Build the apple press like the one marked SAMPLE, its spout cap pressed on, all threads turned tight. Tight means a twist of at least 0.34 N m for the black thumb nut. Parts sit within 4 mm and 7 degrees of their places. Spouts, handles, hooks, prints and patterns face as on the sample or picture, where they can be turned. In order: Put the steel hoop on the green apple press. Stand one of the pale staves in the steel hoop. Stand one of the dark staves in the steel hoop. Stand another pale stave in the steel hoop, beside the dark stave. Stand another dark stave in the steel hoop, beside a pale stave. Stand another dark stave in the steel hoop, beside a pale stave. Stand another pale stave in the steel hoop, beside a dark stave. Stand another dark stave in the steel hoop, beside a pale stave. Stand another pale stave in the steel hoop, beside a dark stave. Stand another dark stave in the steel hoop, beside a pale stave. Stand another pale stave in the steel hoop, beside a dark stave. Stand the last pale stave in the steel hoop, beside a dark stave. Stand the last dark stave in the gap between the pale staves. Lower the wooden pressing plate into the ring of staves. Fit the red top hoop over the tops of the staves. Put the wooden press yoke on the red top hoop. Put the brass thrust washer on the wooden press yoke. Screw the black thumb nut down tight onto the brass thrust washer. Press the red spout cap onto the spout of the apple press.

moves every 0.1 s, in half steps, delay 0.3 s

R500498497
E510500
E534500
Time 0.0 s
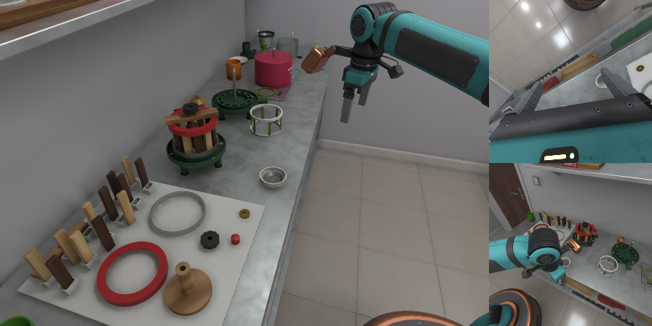C540 R574612433500600500438500422110

E568500
E600500
E622500
E629500
E619500
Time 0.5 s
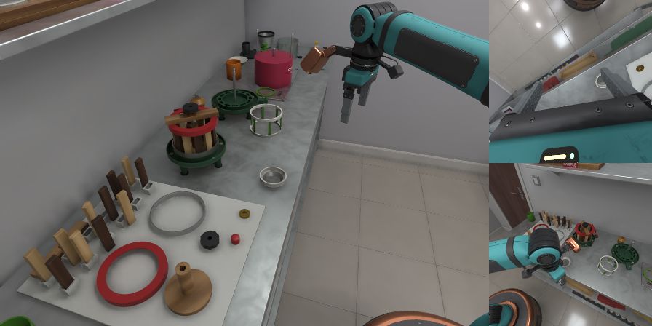C540 R574612433500600500438500422110

E592500
E556500
hold
hold
hold
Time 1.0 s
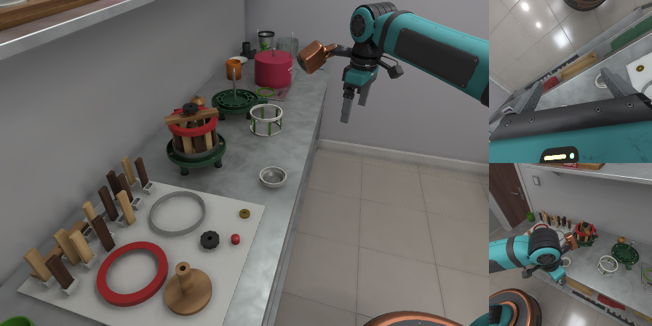C540 R574612433500600500438500422110

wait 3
E498500
E487500
E467500
E440500
E411500
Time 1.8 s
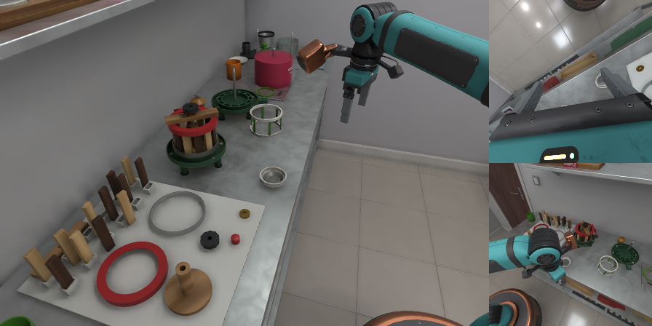C540 R574612433500600500438500422110

E385500
E362500
E345500
E332500
E325500
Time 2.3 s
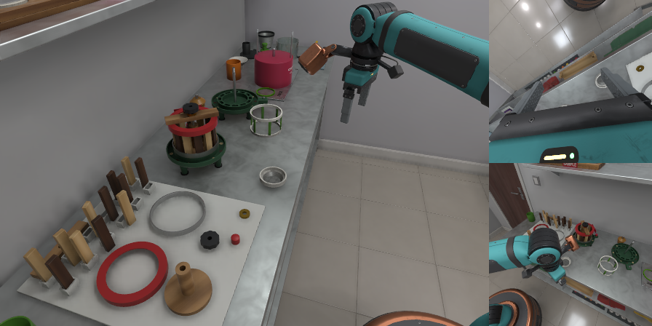C540 R574612433500600500438500422110

E324500
E328500
E339500
E356500
E377500
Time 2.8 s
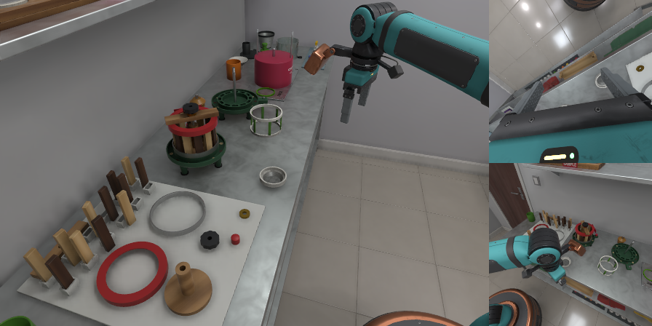C540 R574612433500600500438500422110

E402500
E431500
E460500
hold
hold
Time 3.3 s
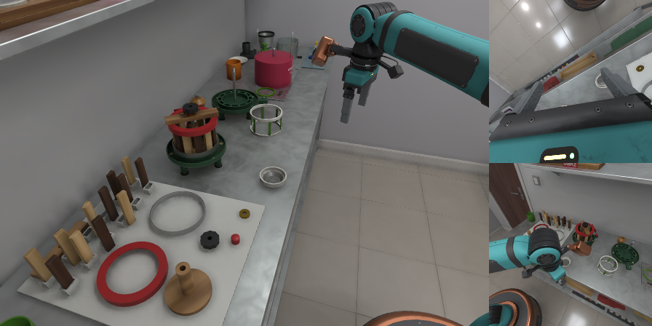C540 R574612433500600500438500422110

hold
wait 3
E503503
E519518
E547546
E581579
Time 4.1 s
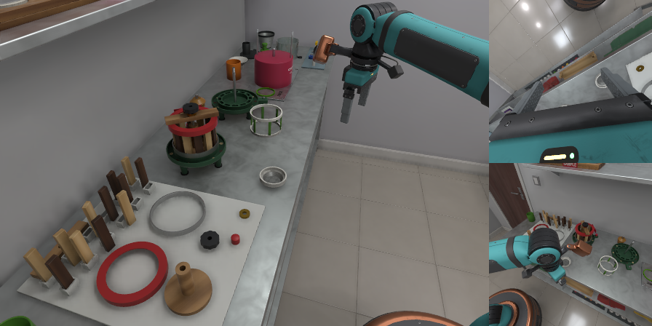C540 R574612433500600500438500422110

E612610
E634631
E643640
E638635
E620617
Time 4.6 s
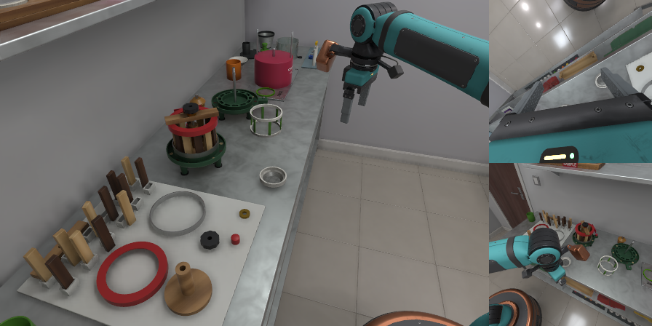C540 R574612433500600500438500422110

E590588
E554552
hold
hold
hold
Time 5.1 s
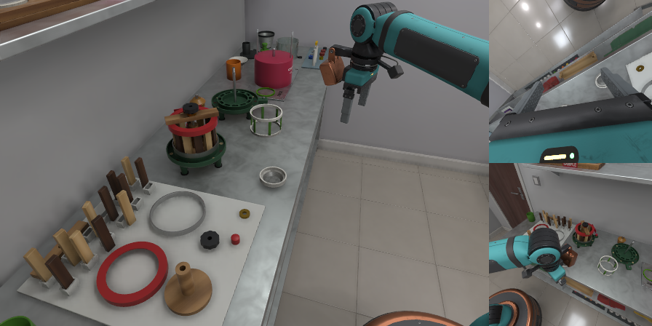C540 R574612433500600500438500422110

hold
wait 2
B500499501
B502496506
B504491515
B507484526
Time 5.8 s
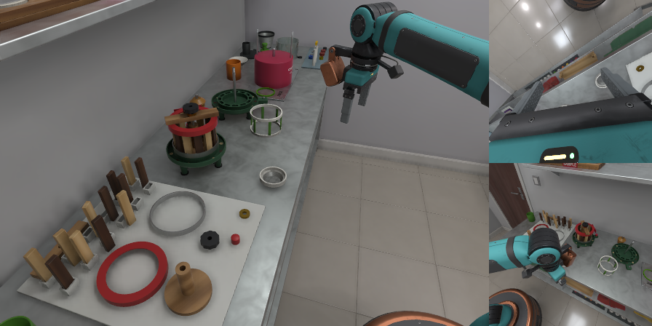C540 R574612433500600500438500422110

B510477536
B514472546
B517467555
B519462563
B521458569
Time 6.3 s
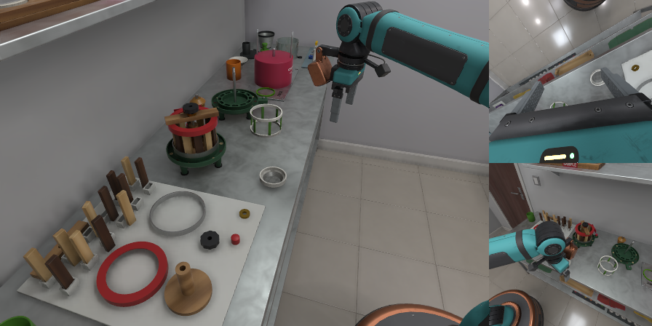C540 R564612435500600500445500417110

B522455574
B524453578
B525452581
B526451583
B526451582
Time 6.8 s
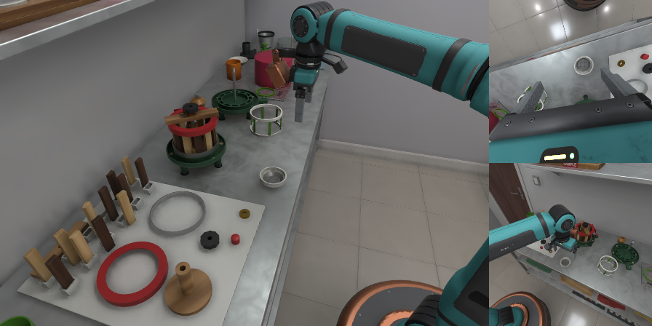C540 R536612437500600500467500406110

B525451581
B524453578
B522456573
B520460567
B518464561
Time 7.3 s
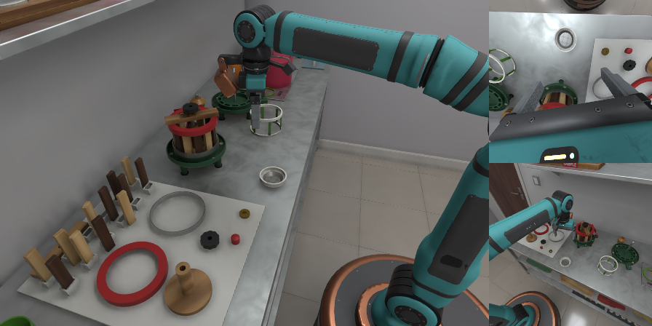C540 R503612430500600500496500400110

B516468553
B513473544
B510479534
B507485524
B504491514
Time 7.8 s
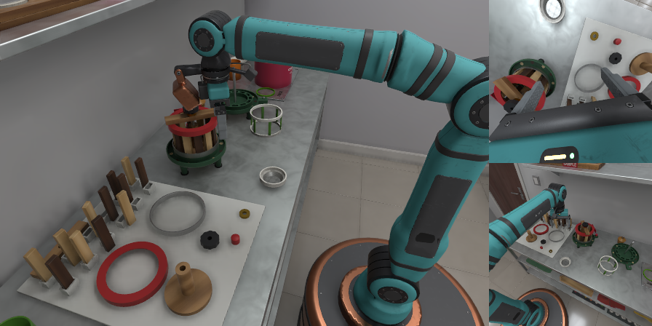C540 R480612419500600500519500402110

hold
hold
hold
hold
hold
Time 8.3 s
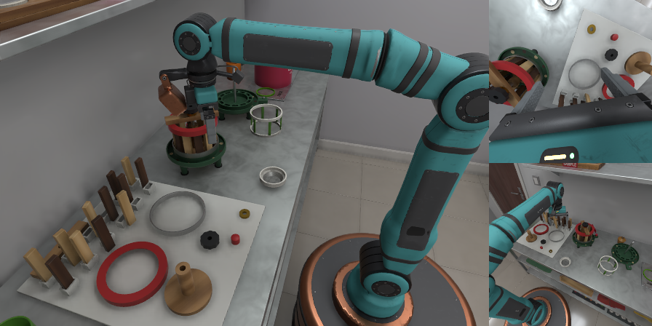C540 R474612415500600500525500403110

R499510489500496500460
R492524475500492500460
R483550454500486500460
R474570435500480500460
R471586424500476500460
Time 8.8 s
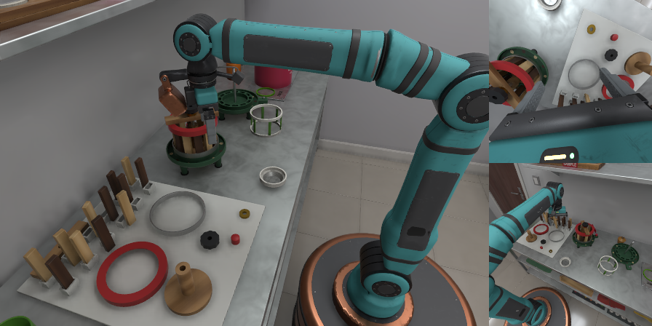C540 R474614414500600500526500403095

R468590420499474502500
R469592419499474502500
R469594421499474502500
R470598423500476500500
R472600429500478500500
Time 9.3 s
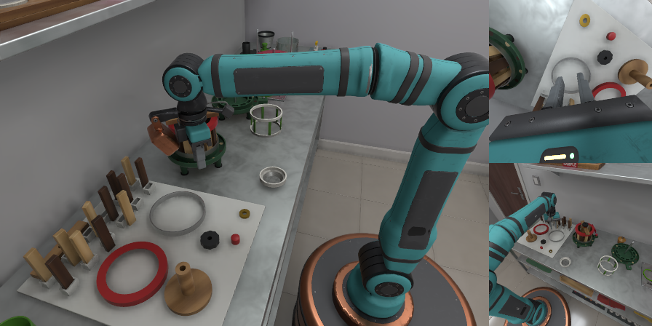C540 R467631399500600500542500409026

R476598442499482502500
R483592456499486502500
R492570476
R498548489497496500500
R500524497
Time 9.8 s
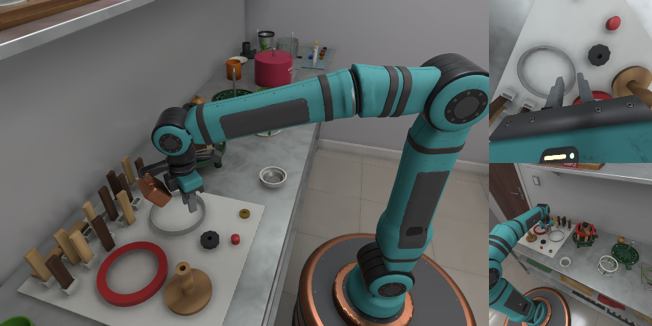C540 R460654383500600501557500418026

hold
R501500498500500500500
R503496500
hold
hold
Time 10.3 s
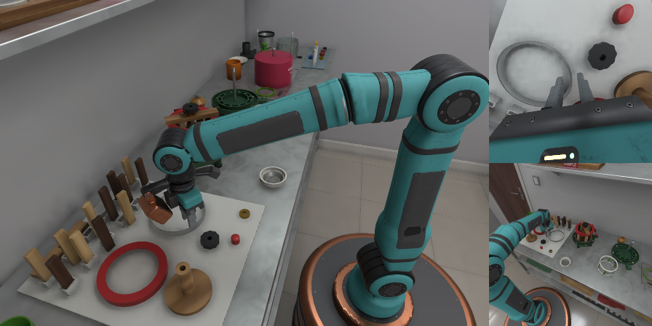C540 R459663381500600500559500419026

hold
R503496500
R504496498
hold
R503496500
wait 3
R500508500
R500520500
R500536500
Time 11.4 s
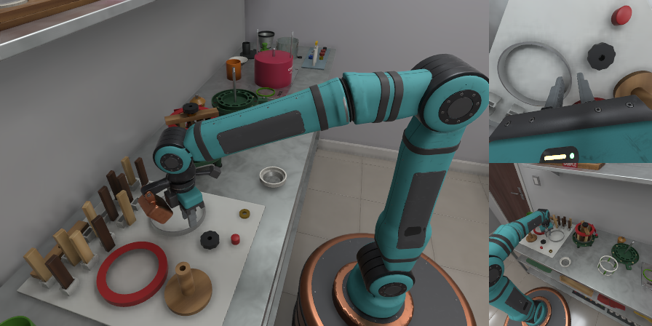C540 R460662381500600500559500419026

R500542500502500501500
R500538500
R503528500
hold
hold
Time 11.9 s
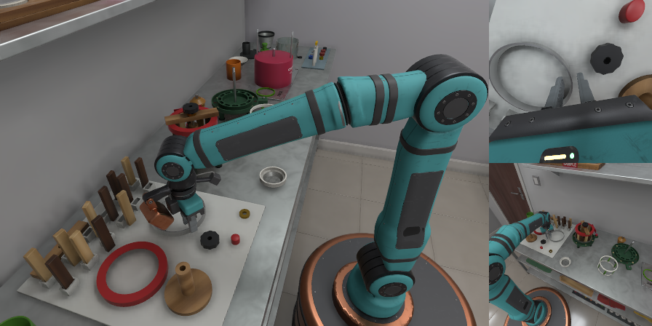C540 R459669381500600500559500419026

R500498500
R500498500500500500474
hold
hold
hold
hold
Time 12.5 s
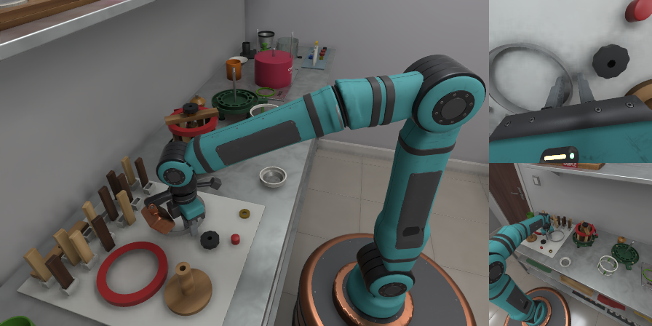C540 R459672381500600500559500419019

hold
R503478500
R505456504
R513422517500498500500
R521396533
R529384549502496501500
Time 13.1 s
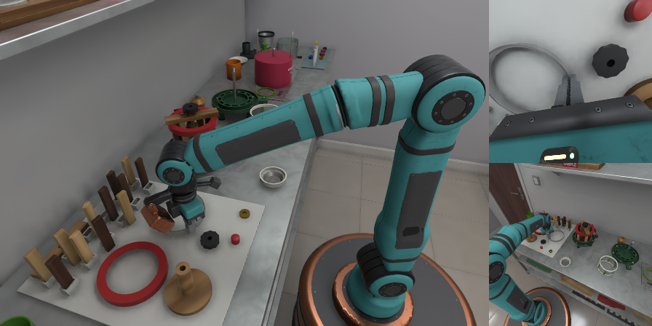C540 R459670381500600500559500419003

R534384558
R536390565502496501500
R539392567502496501500
R540396573502496501500
R541398578503496500500
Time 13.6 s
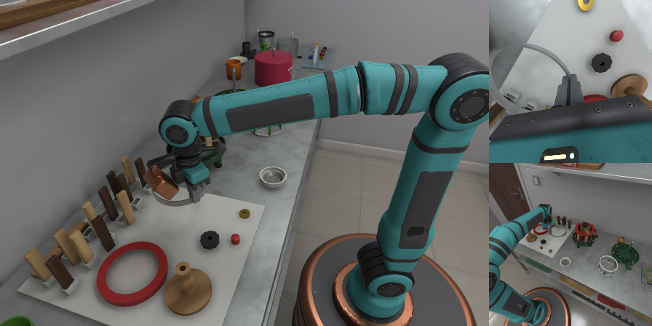C540 R465648390500600500561500421003

R540406585503496500500
R540414591
R537424600502496501500
R536434607
R534450616
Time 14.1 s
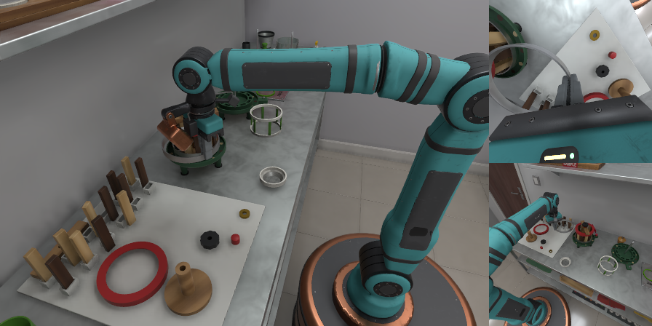C540 R473625408500600500563500423003

R532462621501498498500
R531474625
R529482627503498500500
R529490630
R527494628503498500500
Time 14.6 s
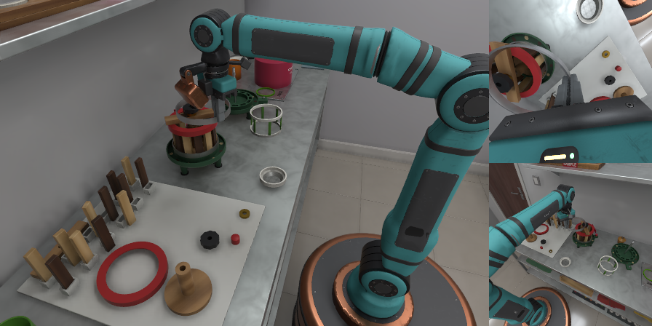C540 R481613433500600499565499424003

R527498628
R526500629503498500500
R527500630
R526500629503498500500
R525502629
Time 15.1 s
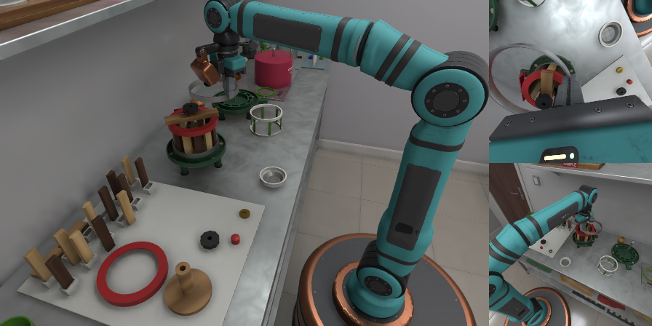C540 R487612462500600499566499425003

R525506629
R527508629501498501500
R527510629
R526514627503496500500
R525524625
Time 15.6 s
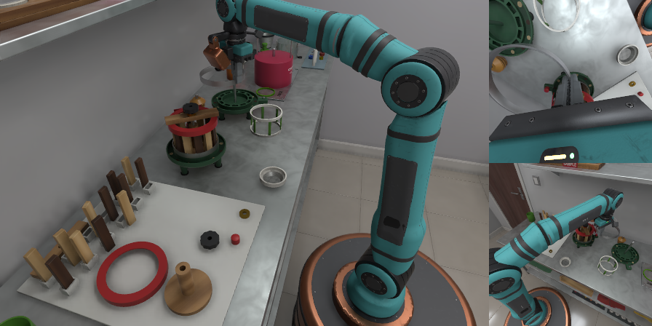C540 R492613492500600499567499425003

R524542616503496500500
R523562605501496501500
R520584587501494501500
R518600572501494501500
R514610555503494500500
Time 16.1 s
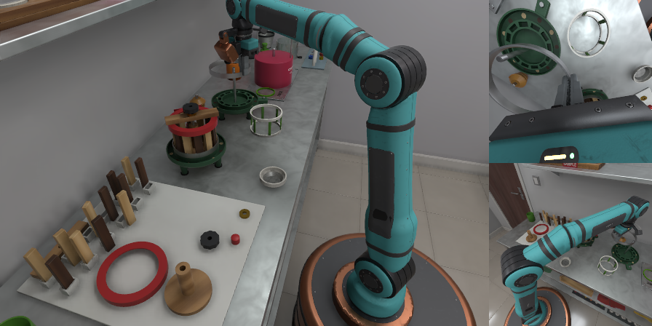C540 R498619520501600500568499427003

R512610545
R506598534501496501500
R504580524
R501560513
R503542506
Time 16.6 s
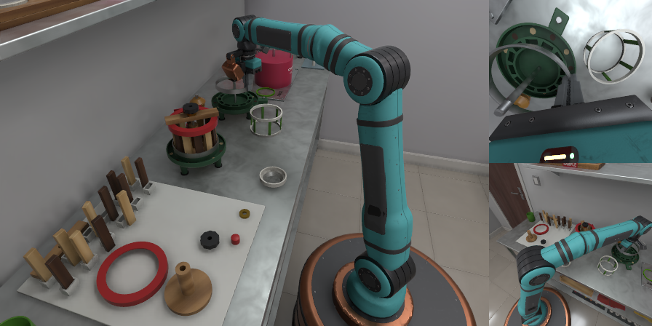C540 R501643535501600500571499430003

R501520501
hold
hold
hold
hold
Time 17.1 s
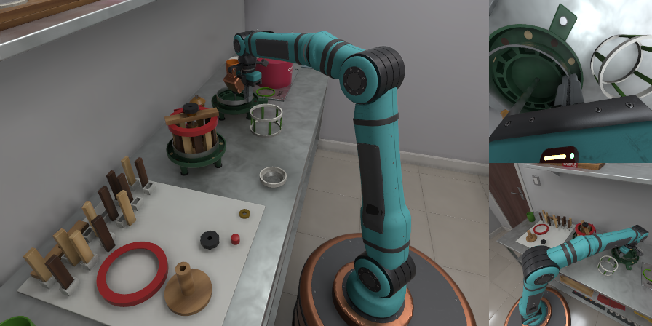C540 R501655537500600500572499431003

hold
hold
hold
R503502500
R501506501
R501510501
R500506500
R501502499
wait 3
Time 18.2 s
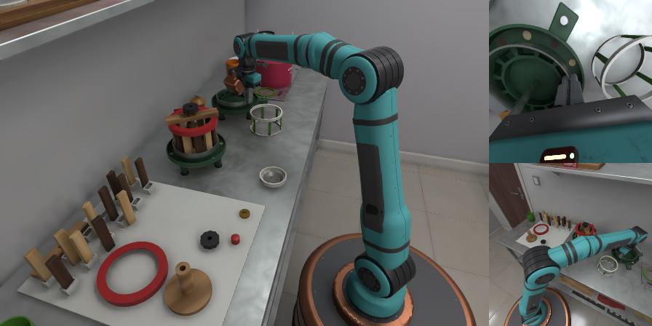C540 R501657538500600500572500431003

R503498500500498500522
hold
hold
hold
hold
